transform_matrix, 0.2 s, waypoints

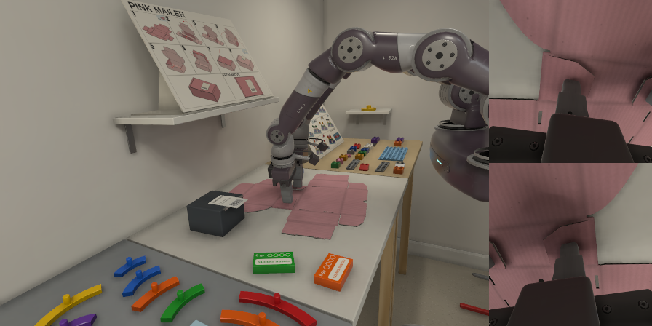R 539 -86 820, 1 20 -98, 0 -98 -20, 0. L 539 52 821, 0 -20 -98, 0 -98 20, 0. Base. Camera 300 878 1181, 40 -88 -27, -92 -39 -8
right matrix: 1.000 -0.003 0.007 0.539 -0.004 -0.979 0.204 -0.086 0.006 -0.204 -0.979 0.820; gripper: 0.000
left matrix: 1.000 0.002 0.000 0.539 0.002 -0.979 -0.204 0.052 0.000 0.204 -0.979 0.821; gripper: 0.000
base: 0.000 0.000 0.000

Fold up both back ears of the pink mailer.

right matrix: 1.000 -0.003 0.007 0.538 -0.004 -0.979 0.204 -0.086 0.006 -0.204 -0.979 0.848
left matrix: 1.000 0.002 0.001 0.539 0.002 -0.979 -0.204 0.052 0.001 0.204 -0.979 0.849
